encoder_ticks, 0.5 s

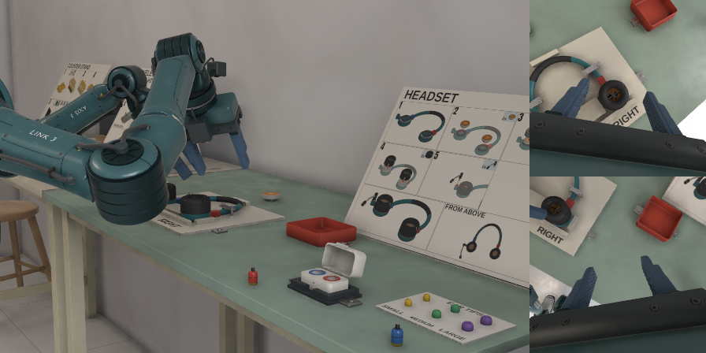R joints 40 74 -16 122 -102 90 5, 445 -348 149, 51 10 -85, 48 -86 18, 66. L joints 65 -9 -47 74 -135 84 2, 538 -165 107, 32 -52 -79, -85 -53 0, 80. Torso joints 268. Camera -391 -1225 349, 72 67 -18, 68 -73 1
2508,2888,1861,3434,885,3068,2103,66,2782,1942,1512,2894,513,3004,2071,80,268

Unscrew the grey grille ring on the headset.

2486,2856,1901,3435,865,3104,2817,66,2726,1952,1472,2874,491,2931,2055,80,268
